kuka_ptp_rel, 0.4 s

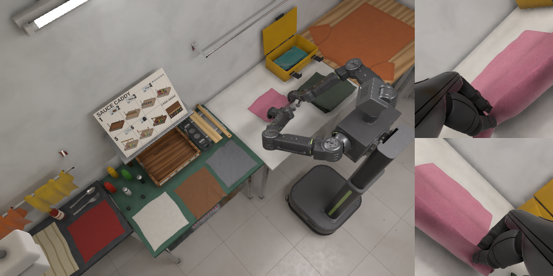R joints 74 31 -108 99 24 -63 96, 549 -85 65, 10 0 -100, 100 0 10, 1, tips 12 31 106, 14 45 106, 4 45 106, -11 40 103, -23 40 92. L joints 74 31 -108 99 24 -63 95, 547 82 65, 10 0 -100, -100 1 -10, 1, tips 12 -27 105, 17 -42 106, 2 -39 105, -10 -38 103, -23 -40 92. Torso joints 780. Base. Camera -137 986 1821, 43 -24 -87, -64 -76 -10

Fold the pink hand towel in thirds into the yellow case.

R: PTP_REL {A1 4.00, A2 1.58, A3 2.42, A4 2.15, A5 3.45, A6 -1.60, A7 -3.32}
R: GRIP(0.0)
L: PTP_REL {A1 3.85, A2 0.62, A3 2.83, A4 1.67, A5 3.67, A6 -1.99, A7 -3.20}
L: GRIP(0.0)
